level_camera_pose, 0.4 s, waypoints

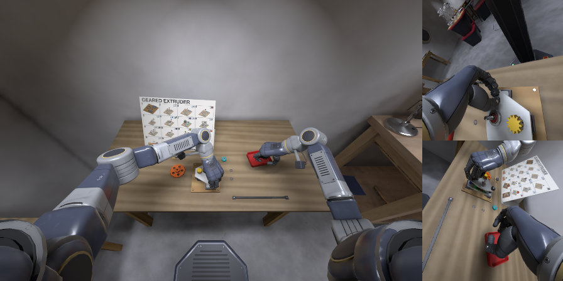R 250 607 369, 0 100 0, -94 0 34, 11, tips 18 28 106, 17 66 107, 6 43 74, -10 40 66, -22 39 59. L -2 665 301, 0 100 0, -48 0 87, 21, tips 15 -27 124, 24 -63 126, 7 -63 126, -10 -41 66, -22 -39 60. Base. Head 0 50. Camera 734, 0 77 64, 100 0 0
R563652342500600500406500534011t500500500i500500500m500500500r500500500l500500500 L499666325500600500452500587021t500500500i500500500m500500500r500500500l500500500 B500500500 E500500

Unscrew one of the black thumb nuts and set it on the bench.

L500666325500600501423500564003t501492498i499503498m500506497r500500497l501500497
